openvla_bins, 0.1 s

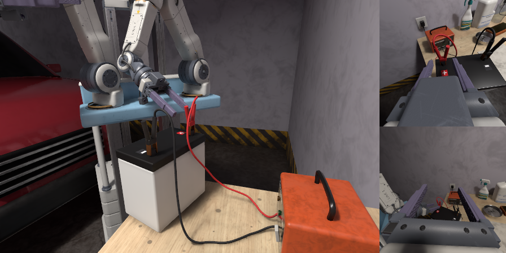R -260 -260 452, 100 5 -1, -4 54 -84, 80. L -29 -46 617, 67 64 -38, -65 25 -72, 50. Camera 411, -3 -95 -32

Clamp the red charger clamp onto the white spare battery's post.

128 128 128 128 128 128 255 123 113 127 128 128 128 158
